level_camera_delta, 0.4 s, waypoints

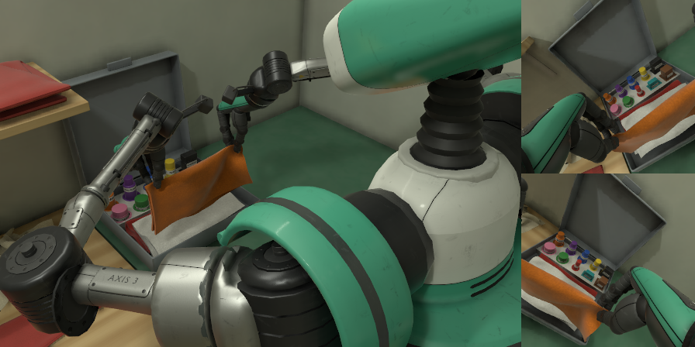R -62 586 973, -6 100 -3, -69 -2 73, 2, tips 15 30 125, 24 46 124, 7 48 126, -10 43 56, -22 41 51. L -212 587 842, 3 100 4, 64 1 -77, 0, tips 15 -30 124, 24 -46 124, 6 -45 124, -10 -43 56, -22 -42 51. Base. Camera 789, 0 56 83, 100 0 0

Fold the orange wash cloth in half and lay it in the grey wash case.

R500509501504500504498t504538484i494485492m497483490r500500500l500500500 L501508500500500500499t504466486i493515493m498514491r500500500l500500500
